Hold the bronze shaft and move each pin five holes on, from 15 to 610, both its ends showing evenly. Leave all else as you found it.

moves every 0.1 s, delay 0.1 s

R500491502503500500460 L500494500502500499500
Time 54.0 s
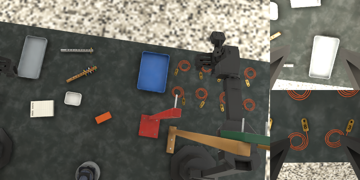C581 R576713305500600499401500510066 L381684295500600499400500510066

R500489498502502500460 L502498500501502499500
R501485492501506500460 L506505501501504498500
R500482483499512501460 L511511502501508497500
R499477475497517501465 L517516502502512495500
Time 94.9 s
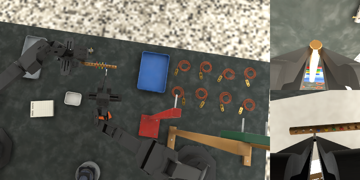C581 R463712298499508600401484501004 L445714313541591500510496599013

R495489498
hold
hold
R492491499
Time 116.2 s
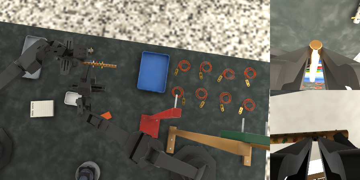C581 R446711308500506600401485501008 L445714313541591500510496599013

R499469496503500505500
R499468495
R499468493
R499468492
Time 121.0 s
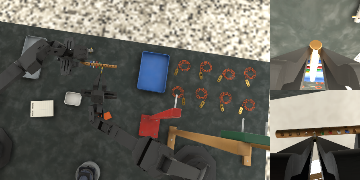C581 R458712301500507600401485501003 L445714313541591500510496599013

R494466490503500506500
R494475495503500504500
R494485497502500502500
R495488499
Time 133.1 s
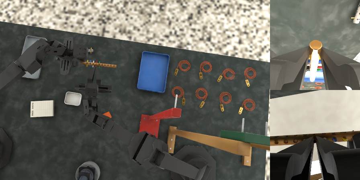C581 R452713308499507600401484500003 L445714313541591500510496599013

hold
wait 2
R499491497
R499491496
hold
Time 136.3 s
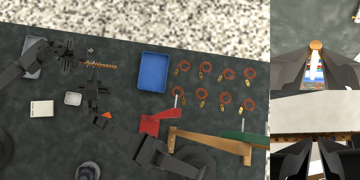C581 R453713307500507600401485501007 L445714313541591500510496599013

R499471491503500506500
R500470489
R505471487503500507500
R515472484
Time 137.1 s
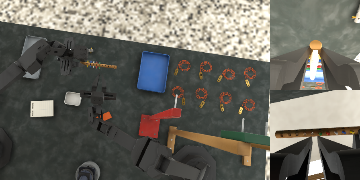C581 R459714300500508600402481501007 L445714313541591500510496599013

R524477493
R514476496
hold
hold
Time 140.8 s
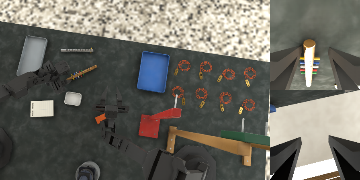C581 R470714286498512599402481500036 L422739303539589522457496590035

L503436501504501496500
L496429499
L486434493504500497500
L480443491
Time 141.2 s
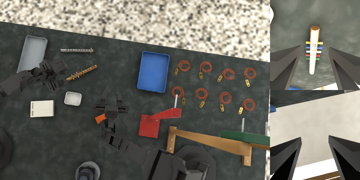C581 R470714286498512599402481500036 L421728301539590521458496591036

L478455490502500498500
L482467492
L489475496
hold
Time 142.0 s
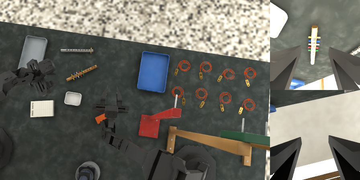C581 R470714286498512599402481500036 L414718298538590521458496591037

L521506513
L528513516
L530516516501500499500
L530518515500500499500
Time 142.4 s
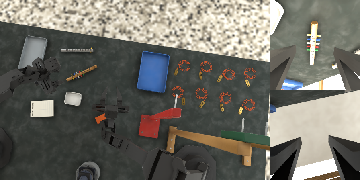C581 R470714286498512599402481500036 L419722301538590521457497590050

L529519514
L527520514
L524519511
L521518509501499498500
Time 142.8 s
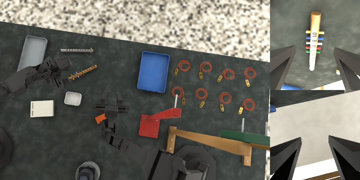C581 R470714286498512599402481500036 L427730304537591520457498590050

L517515507
L514512506501500498500
L509510503501500499500
L505508500
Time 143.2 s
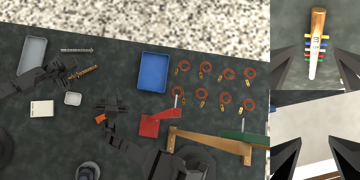C581 R470714286498512599402481500036 L430737305537591519457498590050

L504503500501500499500
hold
hold
hold
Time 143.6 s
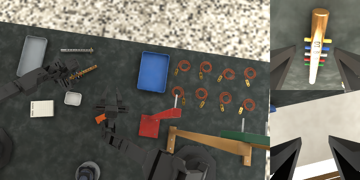C581 R470714286498512599402481500036 L431739305537591519457498590050

L502498499500500499497
L502498499500500499496
hold
L501497500501501500497
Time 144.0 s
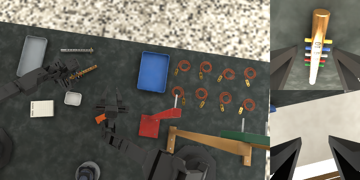C581 R470714286498512599402481500036 L431739305537591519457498590046

hold
L501497500501501500497
hold
L502497500500500499497
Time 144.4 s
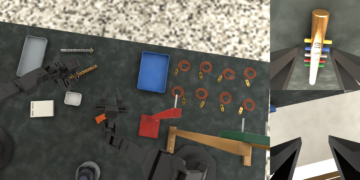C581 R470714286498512599402481500036 L431739305537591519457498590040

hold
L502497500500500499497
hold
L502497500500500499497
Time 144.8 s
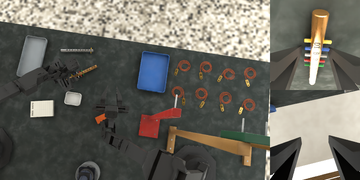C581 R470714286498512599402481500036 L431739305537591519457498590035

hold
hold
hold
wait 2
L502497499501500500514
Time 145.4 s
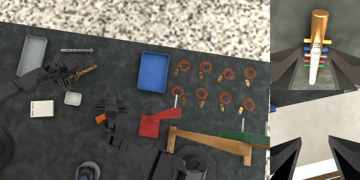C581 R471714286498512599402481500036 L431739305537591519457498590032

hold
hold
hold
L499491506502500499521
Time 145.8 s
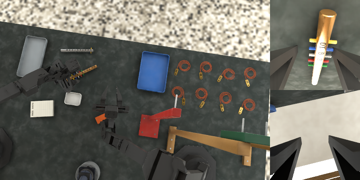C581 R471714286498512599402481500036 L431739304537591519457499590045

L500472509504500497500
L497455513505499496500
L490442511
L487433504504499496500
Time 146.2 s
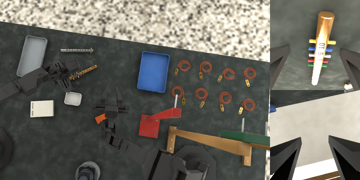C581 R471714286498512599402481500036 L430738304536592518457499590066

L481433496
L475440489
L471448485
L471455485
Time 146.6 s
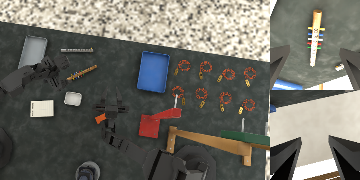C581 R471714286498512599402481500036 L424724302537591519457499590066

L474465488
L480473491
L488479495
hold
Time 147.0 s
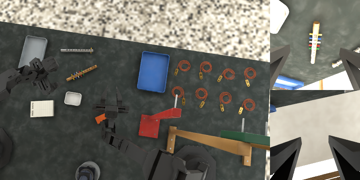C581 R471714286498512599402481500036 L417718299537591519457498590066

hold
hold
hold
hold
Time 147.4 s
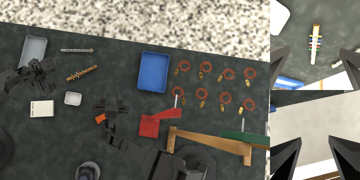C581 R471714286498512599402481500036 L416717298537591519457498590066

hold
hold
hold
hold
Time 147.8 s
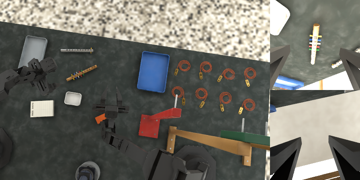C581 R471714286498512599402481500036 L416717298537591519457498590066

hold
hold
hold
hold
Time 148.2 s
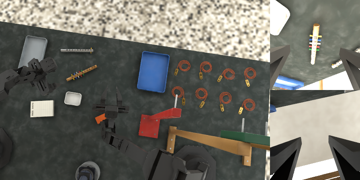C581 R471714286498512599402481500036 L416717298537591519457498590066

done
